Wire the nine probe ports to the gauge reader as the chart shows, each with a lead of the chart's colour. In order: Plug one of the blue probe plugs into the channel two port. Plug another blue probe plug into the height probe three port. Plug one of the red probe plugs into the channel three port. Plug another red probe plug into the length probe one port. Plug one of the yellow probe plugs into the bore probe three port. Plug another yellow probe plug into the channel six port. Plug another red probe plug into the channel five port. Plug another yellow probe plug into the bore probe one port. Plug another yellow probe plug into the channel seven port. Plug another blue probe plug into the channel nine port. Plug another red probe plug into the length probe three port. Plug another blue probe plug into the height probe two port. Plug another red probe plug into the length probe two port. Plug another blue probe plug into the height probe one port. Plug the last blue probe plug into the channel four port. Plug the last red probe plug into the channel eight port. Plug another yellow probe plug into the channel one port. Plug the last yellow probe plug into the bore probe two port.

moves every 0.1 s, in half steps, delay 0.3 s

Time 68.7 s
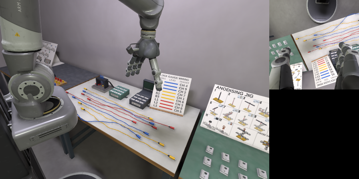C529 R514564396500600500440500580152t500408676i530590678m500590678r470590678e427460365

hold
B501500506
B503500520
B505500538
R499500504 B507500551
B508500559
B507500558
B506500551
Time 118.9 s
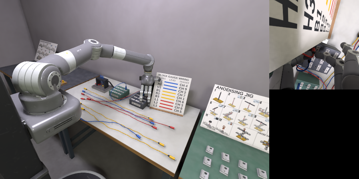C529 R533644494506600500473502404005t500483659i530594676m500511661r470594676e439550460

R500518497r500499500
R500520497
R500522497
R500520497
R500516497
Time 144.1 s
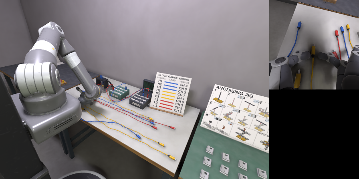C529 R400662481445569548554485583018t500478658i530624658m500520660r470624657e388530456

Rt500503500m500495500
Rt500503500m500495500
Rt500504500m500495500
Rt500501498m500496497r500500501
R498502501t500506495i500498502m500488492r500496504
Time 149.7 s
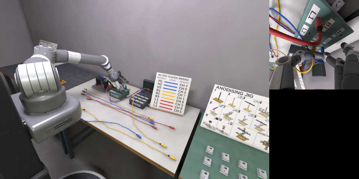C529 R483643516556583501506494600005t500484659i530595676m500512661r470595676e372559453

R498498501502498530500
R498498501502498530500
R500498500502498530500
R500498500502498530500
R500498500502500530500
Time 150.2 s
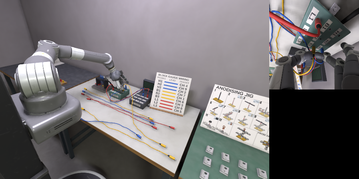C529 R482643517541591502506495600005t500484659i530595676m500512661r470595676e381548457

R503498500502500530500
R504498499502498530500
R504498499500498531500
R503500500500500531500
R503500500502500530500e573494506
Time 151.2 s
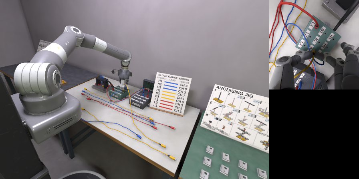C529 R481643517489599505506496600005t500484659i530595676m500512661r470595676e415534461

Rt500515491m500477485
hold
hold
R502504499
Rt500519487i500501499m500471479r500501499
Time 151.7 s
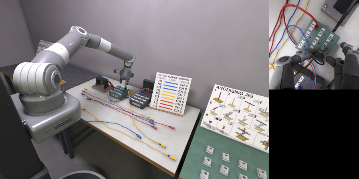C529 R481643517481598506507495600005t500484659i530594677m500512661r470594677e421534461

R503508497t500520486m500470477
R502512496m500469477
R500516497t500521486
R500518497
R502520499
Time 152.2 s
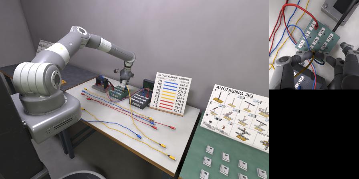C529 R482643517481598506507495600005t500484659i530594676m500512661r470594676e421534461

R502524499
hold
hold
R499510496
R499506496
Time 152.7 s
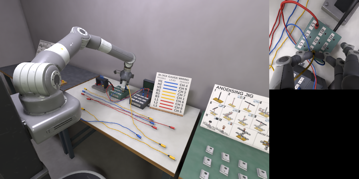C529 R482645517481598506507495600005t500484659i530595676m500512661r470595676e422535461

R499500496
R499496496
R499494498
hold
Rt500521485m500468476
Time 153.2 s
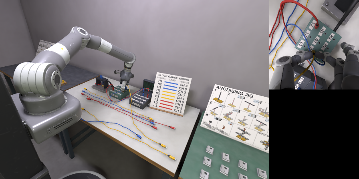C529 R482645516481598506507495600004t500485659i530595676m500512662r470595676e422535461

hold
hold
R499500498t500514490i500508497m500476483r500507497
Rt500502496i500520489m500494493r500520489
Rt500493498i500522487m500508498r500523486
Rt500491498i500518488m500510498r500521485
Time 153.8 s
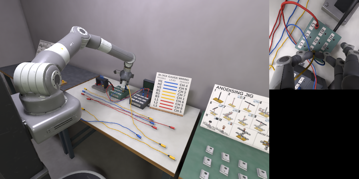C529 R482644516481598506507495600004t500485660i530597675m500512662r470596675e422534461

Rt500491499i500513490m500511500r500513490
R502496499t500496500m500505500
R503476500m500501500e496492498
R503452497500498500500e495474494
R507432484498482501500e505456488
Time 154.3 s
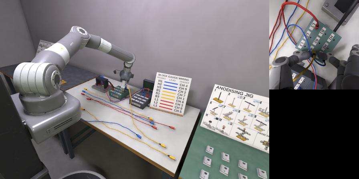C529 R482644516481598506507495600022t500476657i530622659m500521660r470624658e421534461

R515426466498466504500m500500501e520448483
R532440436500448506500e534446479
R544460407498436507500e544446475
R551474393498434507500e547454475
R551482393497434505500
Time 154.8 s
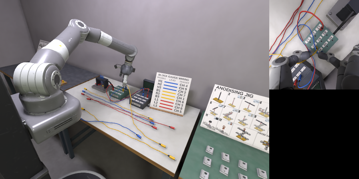C529 R484629511479598502488495599022t500476657i530624658m500522660r470625657e422525458

R550488392494436505500
R550492389494438505500
R551496388494440505500e531474478
R553496389493440504500e523478480
R550500389493440501500e535464467
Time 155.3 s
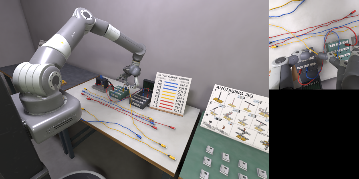C529 R497623482478597487433495574022t500476658i530624658m500522660r470625657e433512451

R551502388493440501500e554446446
R551502388493440501500e562440431
R550504389493440501500e563444425
R548506390493440501500e559450421
R550508392494440500500e554456419
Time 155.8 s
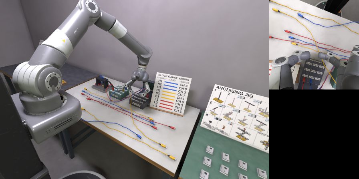C529 R512623448489595470402495521022t500476658i530624658m500522660r470625657e447498437

R550512389494440500500e550460417
R548514390495440497500e548466417
R547518392495440497500e545472417
R548522393495438497500e543480418
R548530396496438495500e538490428
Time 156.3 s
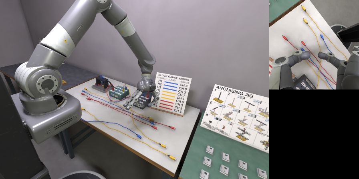C529 R526626417508593464407495464022t500476658i530624658m500522660r470625657e462486414

R543538403496440495500e527500458
R532548423496446495500
R520554449496458495500
R509552474499476498500
R502540490
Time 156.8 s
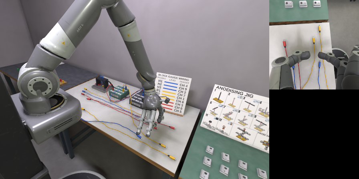C529 R538635391530591472441495419022t500476658i530624658m500522660r470625657e472485400

R502522496500500497500
hold
hold
hold
hold
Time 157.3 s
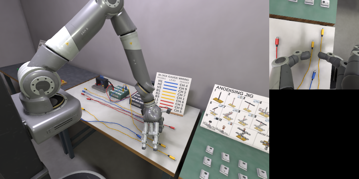C529 R540644387534591475450495413022t500476658i530624658m500522660r470625657e474491409

hold
hold
R503516497493500495500
R508530493489502491500
R509530498487502488500
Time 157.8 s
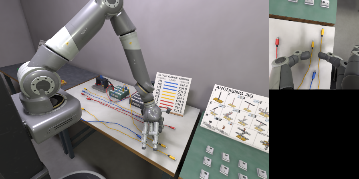C529 R540644387534591475450495414022t500476658i530624658m500522660r470625657e474492410

R510526497485502486500
R510524497484500485500
R510526497483500483500
R511530498482500482500
R510538497480500480500
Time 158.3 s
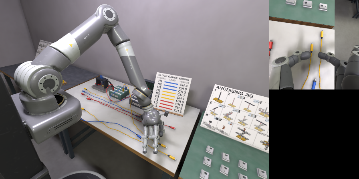C529 R542650385542584465448491415022t500476658i530624658m500522660r470625657e466508434

R507542496482500482500
R502538499488500489500
R500528497
R500516497499500498500
hold
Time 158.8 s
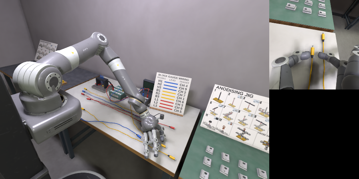C529 R545660384554570453446485417022t500476658i530624658m500522660r470625657e449540456

Rt500500501
hold
Rt500504501m500495500
hold
Rm500494500
Rt500503501m500494500
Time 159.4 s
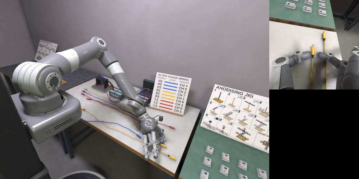C529 R545662384555568452446485417021t500477657i530624658m500522660r470625657e447547458

Rt500503500m500495499
Rt500503500m500494499
Rt500504500m500495500
Rt500504500m500495500
Rt500502498i500500499m500495496r500499501
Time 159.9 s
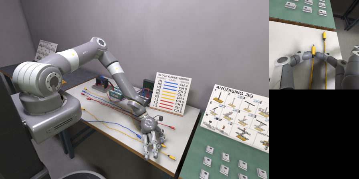C529 R545662384555568452446485417008t500482658i530624658m500513660r470625657e447547458

Rt500507495i500497503m500487491r500495504
Rt500511492i500493506m500480486r500492507
R499502498t500512493i500492506r500492506
Rt500513493i500491507m500479487r500492506
Ri500493505r500492506
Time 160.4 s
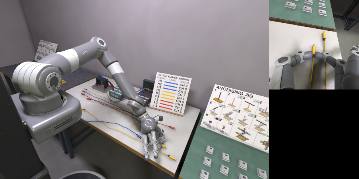C529 R545662384555568452446485417006t500483658i530621660m500511660r470623658e447547458

R497494500i500493505r500492505
R493478504501502502500i500496503r500492505
R491462511501506502500t500513492i500497502m500479486r500492505
R490458519501512502500i500499500m500480487r500492505e547388457
R488458523503518503500r500492504e557384441
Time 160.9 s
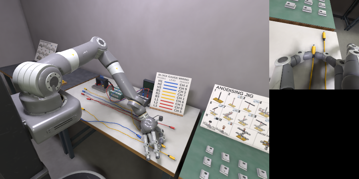C529 R544662384555569452446485417005t500483658i530610669m500511661r470612667e447546457

R490458525501520504500m500479486
R488456539504526505500r500496502
R488450560508536506500r500496502
R489446573509542508500
R488450584511550509500
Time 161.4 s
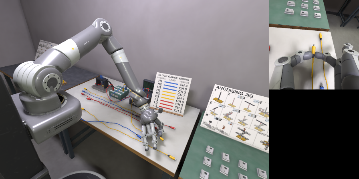C529 R541651389547570447436485424005t500483658i530602674m500511661r470599674e457520446

R485456597513556510500
R485462602518558508500
R486468601519560507500
R490472598521558506500
R492478599524556503500
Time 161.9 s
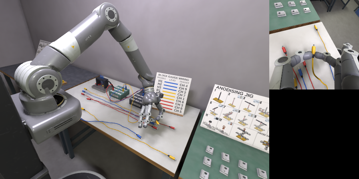C529 R537636413515579440409487460005t500483658i530602674m500511660r470595676e469505429

R493482596527556501500
R491484592527556498500e516508491
R492488589529554497500e508498491
R492492586530552492500
R492494580532552488500
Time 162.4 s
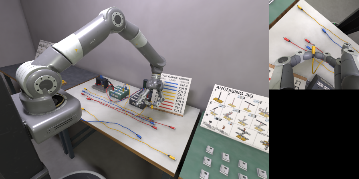C529 R533629440485590460401488509005t500483658i530602674m500511660r470595676e475509426

R491494579533550483500
R491498573533548480500
R490500569535546476500
R491502563533544471500
R491504557532542467500
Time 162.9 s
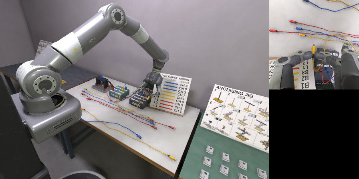C529 R531627464484599495415489551005t500483658i530602674m500511660r470595676e472502423

R490508550531540466500
R491512542528536465500
R493514532526532462500
R495516525523530462500
R495528515518522469500
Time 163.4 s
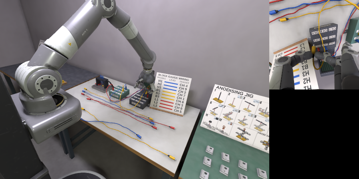C529 R529628481516596525438490578005t500483658i530602674m500511660r470595676e461491422

R497544505512512480500
R502550499504506489500
R502544499
R497530503502500499500t500512493i500506496m500482488r500499500e524520500
R497514500t500508495i500505497m500487492r500497501e519510494
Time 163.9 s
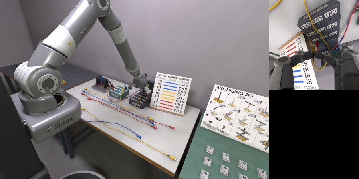C529 R529635486545583533453491588005t500483658i530602674m500511660r470595676e460495427

R500504497t500507496m500489494e507502496
Ri500505497r500499500e502500499
Ri500504497
Rr500501499
R503500497
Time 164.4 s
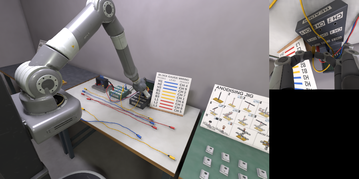C529 R529640486546583533453491588005t500483658i530604673m500511661r470593677e463498428

R502500499
hold
R500502500t500509495i500506496m500486492r500501500
R500508500
R500512500
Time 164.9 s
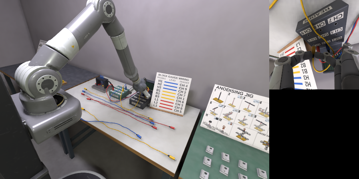C529 R529641486546583533453491588005t500483658i530602674m500511661r470594676e463498427

R500510500
R500508500
R500506500
R500504500
R500504500
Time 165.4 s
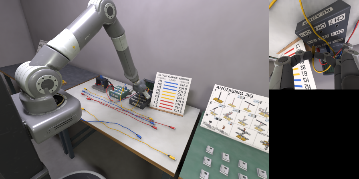C529 R529643486546583533453491588005t500483658i530602674m500511661r470595676e464499428

R499504498
R497504497
Rt500510494m500485491
Rt500512493m500482489
Rt500514492m500479487
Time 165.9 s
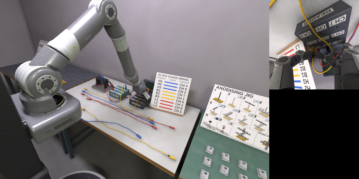C529 R529644486546583533453491588005t500483658i530602674m500511661r470595676e465500428

Rt500515491m500477485
Rt500517489m500474482
hold
R498502501495500504500t500517490m500475483
R498502501495500507500t500516490
R498500501495500510500t500515491m500477485r500499501
R499500498495500510500
R498500501493498511500
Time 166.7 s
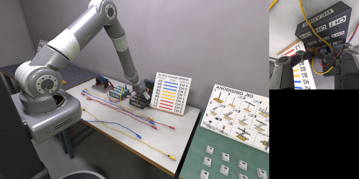C529 R529644485545583532453491588005t500483659i530602674m500511661r470595676e464500429

R497500503493498511500t500512493i500505497m500482489r500498501
R498500501492498512500t500513492m500480487r500499500
R497500500490498513500t500512493m500482489
R498500501490500513500
R498500501490500516500t500509495m500486492r500499500e485516523
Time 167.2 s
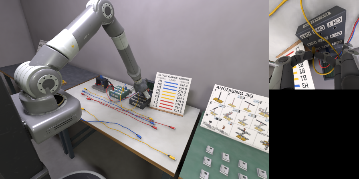C529 R528644486536589528453491588005t500483659i530603674m500511661r470594677e461500431

R498500501488498520500t500510494m500484490r500499500
R500500503487498522500
R501500502485498523500t500509495m500486492
R501500502485498523500r500501500
R503500500485498523500t500510494m500484490
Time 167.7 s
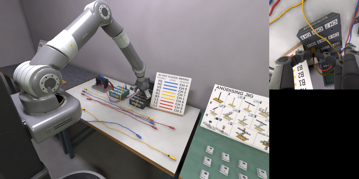C529 R527644486520596519453492588005t500483659i530607671m500511661r470593677e458505437

R503500500484498524500
R503500500484498524500
R503500500484500524500t500511493m500482489
R503500500484500524500t500513493m500480488
R503502500487500522500t500511493m500482489
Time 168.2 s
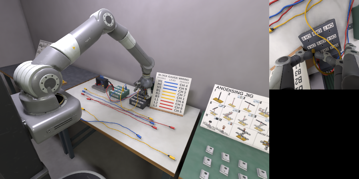C529 R527643486500600507453494588005t500483659i530607671m500511661r470594676e462513440

R500504500t500513492m500480487
R499506498t500514492m500478486
Rt500515491m500477485
hold
hold
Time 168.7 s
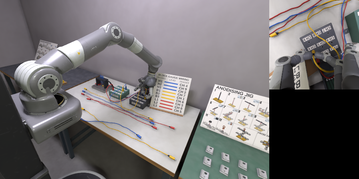C529 R528643486482598495453496588005t500483659i530607671m500511661r470594677e470525440

R497512500t500517489i500501499m500474482r500501500
R496518498t500520487m500470478
R496522498m500469477
R497522500
R497518500498498501500r500499500
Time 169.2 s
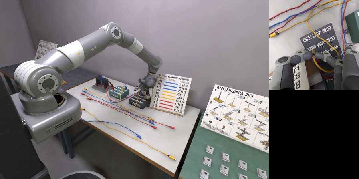C529 R527644486482598495453496588005t500483659i530607671m500511661r470594676e470526440

hold
hold
R496512498
R496508498
R496502498
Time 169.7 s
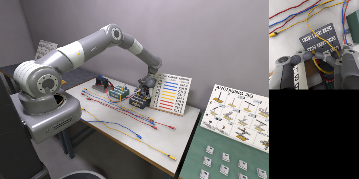C529 R527645486482598495453496588005t500484659i530603673m500512661r470594676e471527441

R496496498
hold
R499496498t500521486m500468476
hold
hold
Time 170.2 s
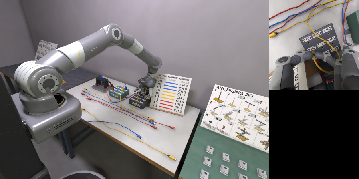C529 R527645486481598494452496588004t500484659i530603673m500511662r470594676e470527441

R499498498i500506496r500501500
R499500498t500515490i500510493m500477483r500508496
Rt500502495i500517487m500495493r500519489
Rt500494499i500514489m500508498r500524485
Rt500492499m500511498r500517489
R500494500t500492500i500506495m500512500r500513490
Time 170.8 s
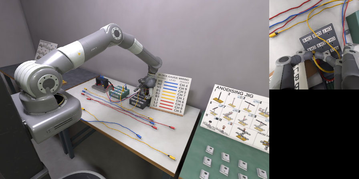C529 R527645485481598494452496588004t500484660i530607671m500511662r470599674e470526441

R498476501t500496500m500505501e489486502
R500454500i500507495
R503436495498488501500
R508432485497472505500m500499500r500501499
R517446467494452508500i500505496
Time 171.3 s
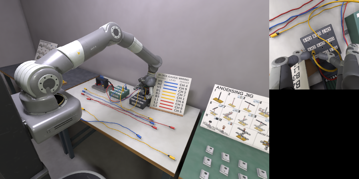C529 R527640485481598495453496588023t500476658i530614666m500522660r470623658e469523440

R525466447491436511500i500505496
R532480436489430509500i500505496
R535488430487428509500i500505496
R535494430485428507500e503502497
R537498426485428505500e494492500
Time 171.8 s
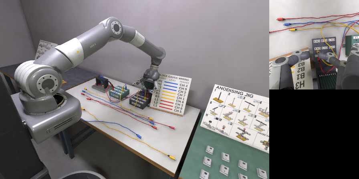C529 R532627474481596480418496557022t500476658i530621660m500521660r470624657e472519436

R536500425484428503500i500502498
R536504422484428500500e494466487
R537508423485430497500e502454469
R539510422485430495500e512450456
R537516423486428493500e505450456
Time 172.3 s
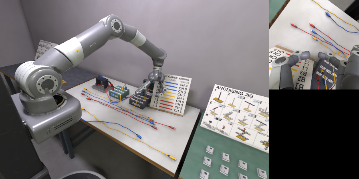C529 R542626454499591460400495492022t500476658i530623659m500521660r470624657e472514434

R535520428486428493500i500503497
R532526433488430492500
R530534437491434492500
R525544449493444492500
R518550463496458493500
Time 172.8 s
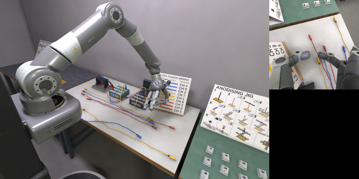C529 R552630435529586457423495437022t500476658i530623659m500521660r470624657e472504425

R512548480499476496500
R508540491
R503524495
hold
hold
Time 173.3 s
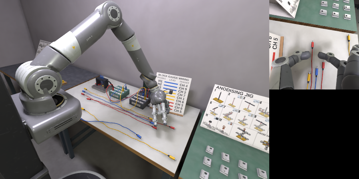C529 R558641425548582469452495412022t500476658i530622659m500521660r470624657e471504426

hold
hold
hold
hold
R512518495493500495500
R524538488488498492500
